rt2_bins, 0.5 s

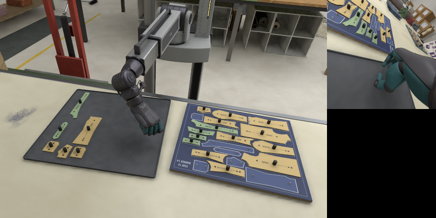R 694 -13 40, 0 -1 -100, 48 88 -1, 8, tips 17 29 104, 18 67 105, 6 36 85, -9 31 78, -18 32 70. Base. Camera 1341 105 685, -78 -8 -62, -14 99 4

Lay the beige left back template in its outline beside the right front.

0 128 34 128 129 127 175 234 128 128 128 128 128 128 128 128 128 128 128 128 128 128 128 128 128 128
